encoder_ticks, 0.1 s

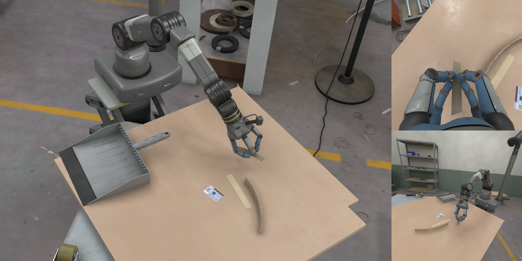R joints -4 50 66 28 32 92, 634 103 80, 55 29 -79, -16 -88 -44, 17, tips 0 -12 119, 7 0 117, 0 18 122, -18 0 121. Torso joints 114. Camera 1468 -730 1300, -58 42 -70, 55 84 5
2000,2614,2797,2368,2410,3090,17,0,-12,119,7,0,117,0,18,122,-18,0,121,114

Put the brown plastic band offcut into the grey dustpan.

2001,2611,2797,2366,2414,3092,2,0,-12,118,7,0,116,0,6,116,-5,0,115,114
